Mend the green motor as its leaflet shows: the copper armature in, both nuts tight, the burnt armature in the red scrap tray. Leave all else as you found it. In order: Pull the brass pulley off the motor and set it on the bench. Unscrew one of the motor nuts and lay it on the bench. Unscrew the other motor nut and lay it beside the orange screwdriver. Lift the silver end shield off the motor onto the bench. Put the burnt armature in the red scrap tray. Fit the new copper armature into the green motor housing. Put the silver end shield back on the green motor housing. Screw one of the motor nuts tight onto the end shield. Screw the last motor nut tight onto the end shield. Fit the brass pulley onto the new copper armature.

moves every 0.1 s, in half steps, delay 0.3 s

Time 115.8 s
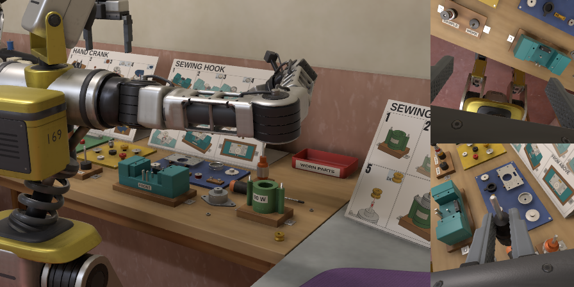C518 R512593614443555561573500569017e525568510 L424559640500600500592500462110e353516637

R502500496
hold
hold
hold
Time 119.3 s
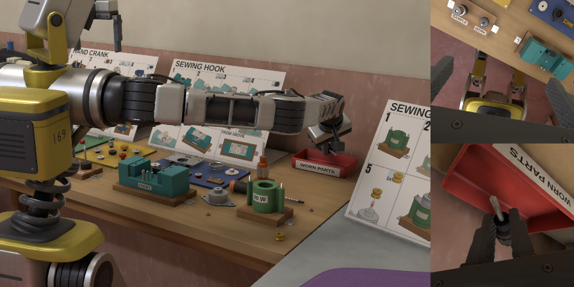C518 R577634652514579560410535475017e534580557 L418559641500600500595500468110e347516634

hold
R500496500
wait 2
R498518500
R498538502
R498548504500498500500
R500540504
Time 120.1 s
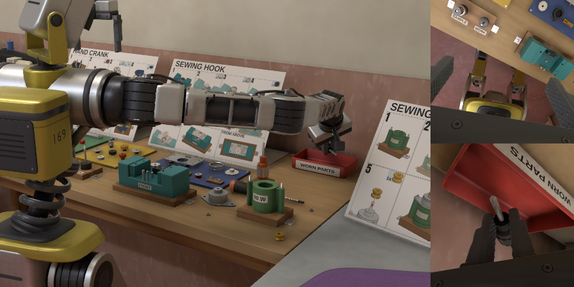C518 R577633652514578560410535475017e534580557 L418559641500600500595500468110e347516634

R498526502
R500512500500500500510
R500502500500500500507
hold
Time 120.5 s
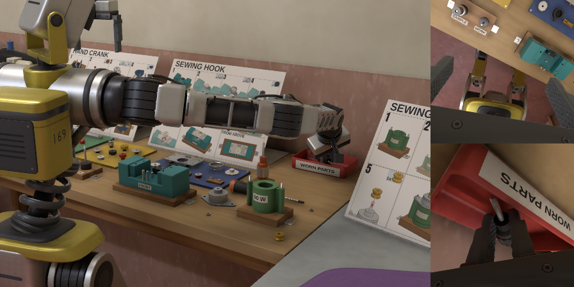C518 R577643653513579560410535474017e533583560 L418559641500600500595500468110e347516634

hold
hold
hold
hold
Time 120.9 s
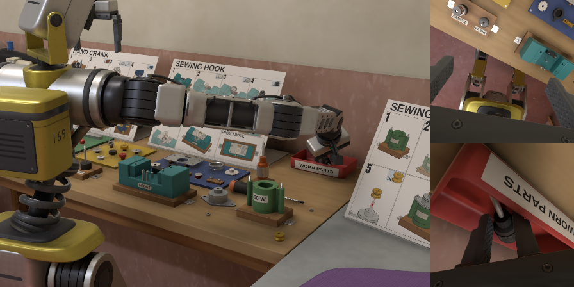C518 R577643653513579560410535474024e533584560 L418559641500600500595500469110e347516634

R500502500
hold
R500502500
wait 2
R500466500
R498428500
R496398500
R488390501
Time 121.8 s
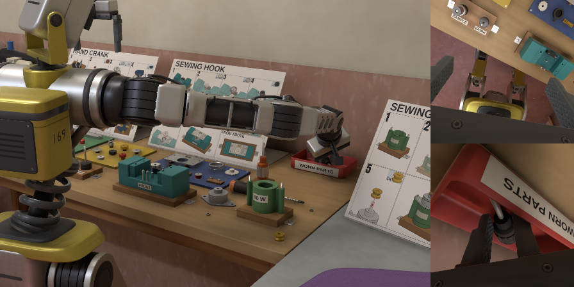C518 R577643653513579560410535474024e533584560 L418559641500600500595500469110e347516634

R478384502
R466384503
R453388504
R445394505
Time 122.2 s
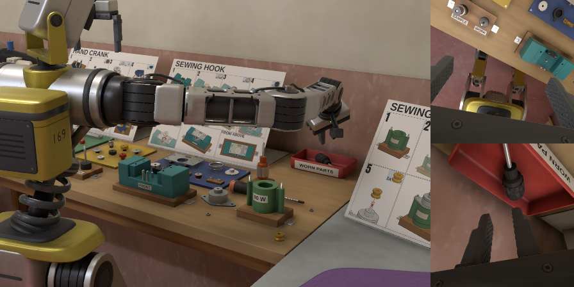C518 R575622653513579560410535474024e534578557 L418559641500600500595500469110e347516634

R437398506
R431404508
R435420506
R447442505
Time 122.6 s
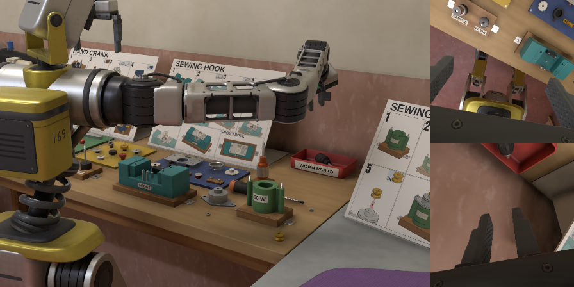C518 R565598654514579560410535474024e534571554 L418559641500600500595500469110e347516634

R470468503
hold
hold
R500502500
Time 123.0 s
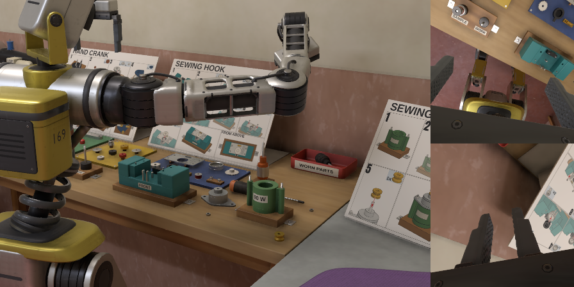C518 R552583655514579560410536474024e534567556 L418559641500600500595500469110e347516634

B500500499
B500500491
B500500477
R502500498 B500500460
R502500496 L502500498 B500500446
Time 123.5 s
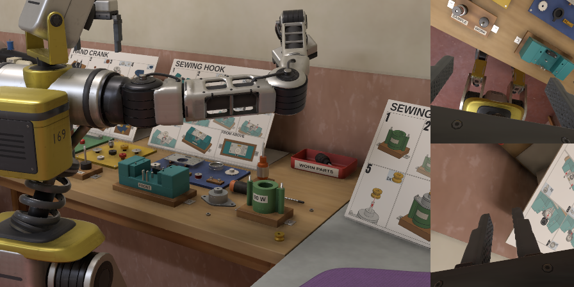C518 R552582655513579560410535474024e534567556 L418559641500600500595500468110e347516634

R502500496 L502500498 B500500436
B500500431
B500500431
R500500500 B500500435
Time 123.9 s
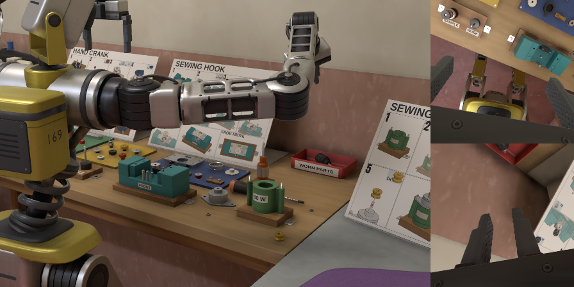C518 R562582639520579559408535484024e533567542 L427559639500600500591500459110e356516639

B500500442
B500500454
R500500502 B500500470
R498500504 B500500487
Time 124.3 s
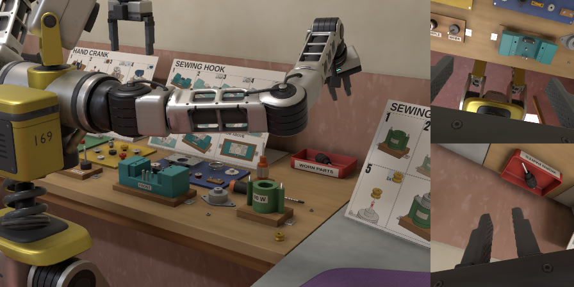C518 R576582605531579554406535502024e528567516 L444559632500600500581500441110e374516647

R497500506 L498500502
hold
hold
hold
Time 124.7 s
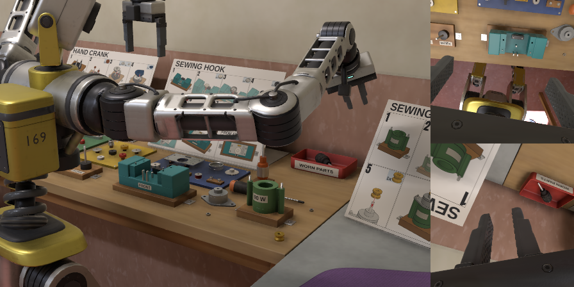C518 R580582588536578550407535512024e524567504 L451559628500600500575500433110e383516649

R472512519490494503500
R442526541478488504503
R420540557469482505500
R412550562467478509500
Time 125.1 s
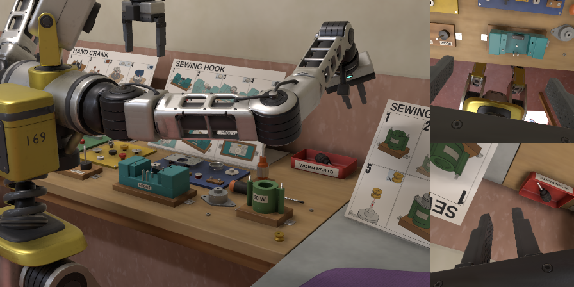C518 R579582588536579550407535511024e524567504 L451559628500600500575500434110e383516649

R408554564467476511500
R408556564467476513500
R408556562467476513500
R410558562469476513504e497496592
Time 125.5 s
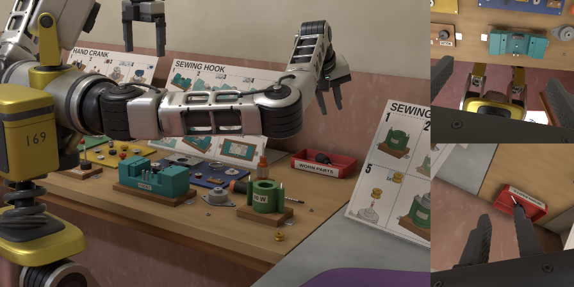C518 R564590599527589538405532493027e526566515 L451559628500600500575500434110e383516649

R412560560470476515500
R414558558470476517500
R427556547474478516500
R446548535483484512500
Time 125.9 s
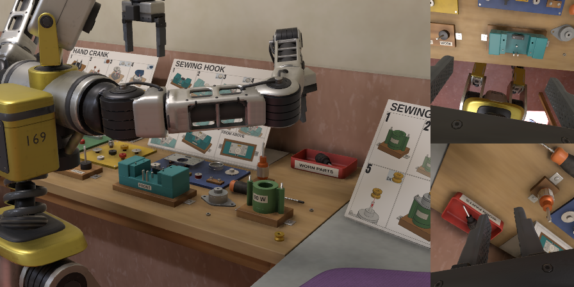C518 R545602612513597518406518470031e527566533 L451559628500600500575500434110e383516649

R472528517491492507500
R491510505
hold
hold
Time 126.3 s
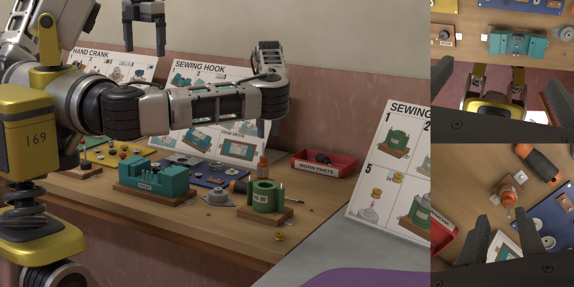C518 R529614623501600501411501454031e524569551 L451559628500600500575500434110e383516649

hold
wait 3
R500520502500498500500
R500542502
R498554502
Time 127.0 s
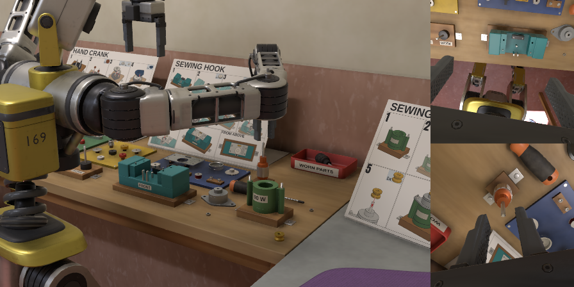C518 R528615623500600500411500453031e523569552 L451559628500600500575500434110e383516649

R498554502
R498550502
R500542500
R500526500
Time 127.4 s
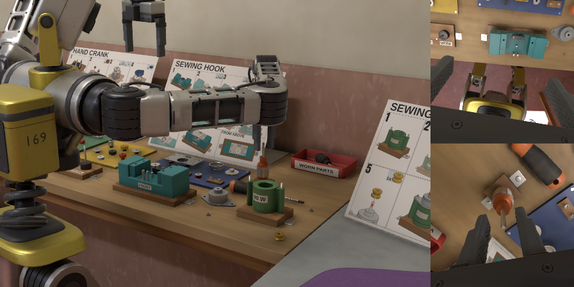C518 R528624624500600500412500453031e523573552 L451559628500600500575500434110e383516649

R500512500
hold
hold
R500500500500500500469
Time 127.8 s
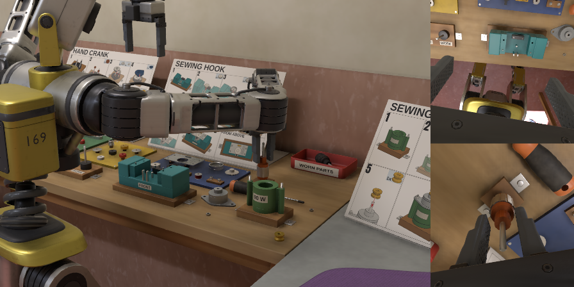C518 R528631624500600500412500453031e523577552 L451559628500600500575500434110e383516649

hold
hold
hold
hold
hold
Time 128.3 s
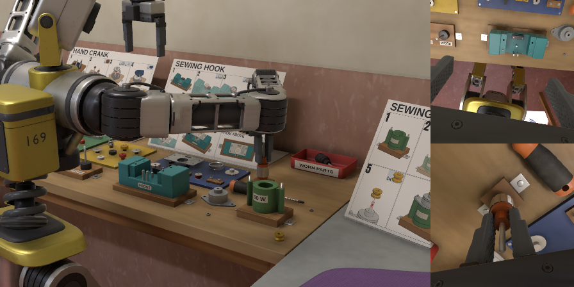C518 R528631624500600500412500453017e523577552 L451559628500600500575500434110e383516649

R500478500
R501458494500496500500
R499444468500478500500
R496446435500456500500
R496450411500442500500
R495454399500436500500
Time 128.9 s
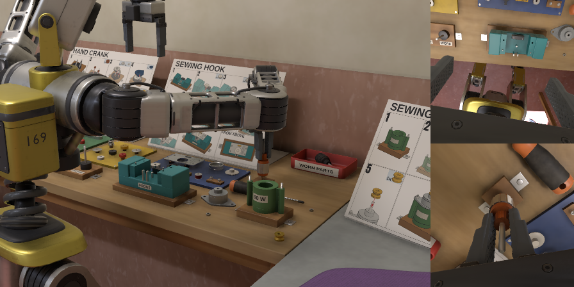C518 R528627624500600500412500452017e524575551 L451559628500600500575500434110e383516649

R496460393500434500500
R496462389500434500500
R494468389498432500500
R494472393498436500500
